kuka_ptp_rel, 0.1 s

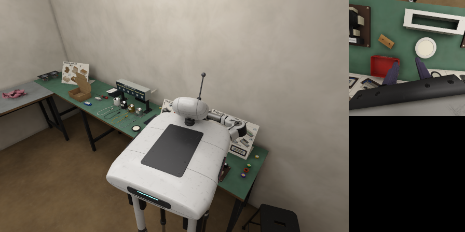R joints 48 108 -96 115 -65 85 56, 627 65 143, -23 -3 -97, -13 99 0, 44. Torso joints 672. Base. Camera -619 -267 1247, 75 33 -57, 41 -91 0

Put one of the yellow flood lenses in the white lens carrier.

PTP_REL {A1 3.54, A2 0.29, A3 -0.07, A4 0.25, A5 -0.33, A6 -0.54, A7 0.81}
